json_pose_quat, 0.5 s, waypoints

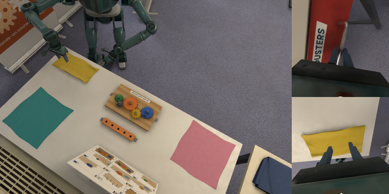R 553 -216 914, 0 1 -100, -47 -88 -1, 51. L 501 11 694, 48 -61 -63, -55 35 -76, 16. Base. Camera 1345 231 1955, -42 8 -90, 6 100 6
{"right": {"position": [0.553, -0.216, 0.914], "rotation": [0.004, -0.971, 0.241, -0.001], "gripper": 0.051}, "left": {"position": [0.501, 0.011, 0.694], "rotation": [0.096, -0.385, 0.817, -0.419], "gripper": 0.016}, "base": [0.000, 0.000, 0.000]}

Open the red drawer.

{"left": {"position": [0.496, 0.015, 0.693], "gripper": 0.000}}
